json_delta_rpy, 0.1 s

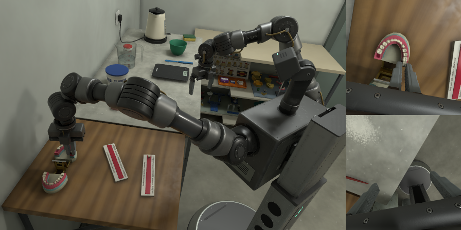R 452 60 121, 0 0 -100, 0 -100 0, 110. L 420 704 51, 1 0 -100, -51 -86 0, 8. Base. Camera -296 838 774, 61 -51 -61, -58 -81 10

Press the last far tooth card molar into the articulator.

{"left": {"grip": 0.21}}
